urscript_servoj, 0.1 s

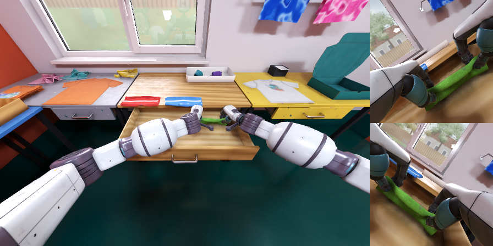R joints 85 55 -64 103 11 -39 63, 880 -248 702, 47 8 -88, 87 14 48, 2, tips 22 44 154, 30 66 155, 6 65 156. L joints 91 23 -71 96 0 -63 69, 883 -81 702, 46 -8 -88, -87 15 -47, 1, tips 22 -46 153, 30 -69 155, 5 -66 155. Torso joints 265. Base. Head 0 42. Camera 266 0 1220, 74 0 -67, 0 -100 0
servoj([1.4922, 0.9573, -1.1151, 1.8027, 0.2003, -0.6820, 1.1069]) # right
rq_move(252) # right
set_thumb([0.022, 0.044, 0.154]) # right
set_index([0.030, 0.066, 0.155]) # right
set_middle([0.006, 0.065, 0.156]) # right
servoj([1.5924, 0.3978, -1.2469, 1.6781, -0.0062, -1.1008, 1.1975]) # left
rq_move(253) # left
set_thumb([0.022, -0.046, 0.153]) # left
set_index([0.030, -0.069, 0.155]) # left
set_middle([0.005, -0.066, 0.155]) # left
set_torso([0.265])
set_base([0.000, 0.000, 0.0000])
set_head([0.0011, 0.7321])

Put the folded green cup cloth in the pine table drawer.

servoj([1.4861, 0.9737, -1.1202, 1.8315, 0.2235, -0.7039, 1.0994]) # right
rq_move(255) # right
set_thumb([0.022, 0.056, 0.150]) # right
set_index([0.030, 0.057, 0.152]) # right
set_middle([0.006, 0.060, 0.153]) # right
servoj([1.5823, 0.4031, -1.2471, 1.7076, 0.0120, -1.1336, 1.1840]) # left
rq_move(255) # left
set_thumb([0.022, -0.057, 0.150]) # left
set_index([0.029, -0.062, 0.152]) # left
set_middle([0.006, -0.062, 0.153]) # left
set_base([0.000, 0.000, 0.0005])
